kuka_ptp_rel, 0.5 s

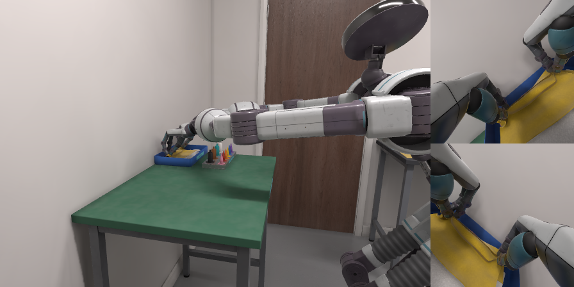R joints 108 52 -82 70 62 -27 20, 1018 -417 58, 40 1 -92, 90 18 39, 0, tips 19 45 154, 27 57 153, 6 61 155. L joints 114 -3 -92 53 -152 53 -111, 1015 -236 57, 40 0 -92, -90 17 -39, 0, tips 22 -50 154, 32 -66 156, 6 -63 154. Torso joints 372. Base. Camera 428 1098 413, 24 -95 -21, -97 -25 0

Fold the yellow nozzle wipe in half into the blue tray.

R: PTP_REL {A1 -0.23, A2 0.15, A3 0.22, A4 0.23, A5 -0.44, A6 0.35, A7 0.32}
L: PTP_REL {A1 0.11, A2 -0.04, A3 -0.26, A4 0.16, A5 -0.40, A6 0.27, A7 0.12}
L: GRIP(0.4)
